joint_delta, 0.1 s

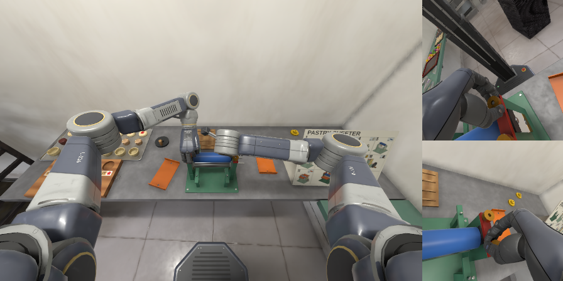R joints 23 76 -93 104 42 -106 113, 478 -91 1020, 2 2 -100, 80 -60 0, 1, tips 20 43 122, 24 54 125, 9 65 127, -10 43 55, -22 42 51. L joints 13 86 -97 52 117 -110 -136, 472 105 1018, -1 -1 -100, 100 3 -2, 15, tips 22 -34 123, 22 -64 126, 4 -63 125, -10 -43 56, -22 -42 51. Torso joints 668. Base. Head 0 48. Camera 116 7 1527, 66 0 -75, 0 -100 0

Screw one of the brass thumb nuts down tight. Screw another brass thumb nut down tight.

R462524487461569446617507t494491503i500504501m497492498r500497508l501498506 L475510484504467479417485t491472487i498521492m501517492r500500500l500500500 B500500499
